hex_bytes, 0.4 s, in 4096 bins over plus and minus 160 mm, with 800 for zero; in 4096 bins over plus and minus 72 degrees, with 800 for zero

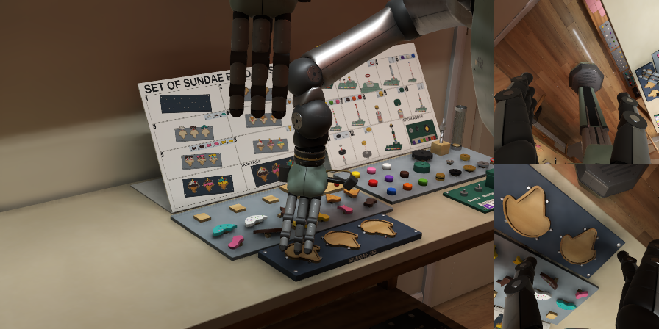R 139 703 1478, 0 100 -1, -24 -1 -97, 126, tips 0 -74 145, 23 102 129, 0 73 147, -23 102 129. L 24 258 934, 0 100 0, 4 0 100, 126, tips 0 76 145, 23 -74 147, 0 -74 147, -23 -74 147. Base. Camera 765, 1 36 93, 100 -4 0

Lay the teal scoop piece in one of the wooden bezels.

3F36E07C77DD8114D234680089B7F680080080080074E7F8800800800800800800800800800000800800800800800800800800800800800800800800800
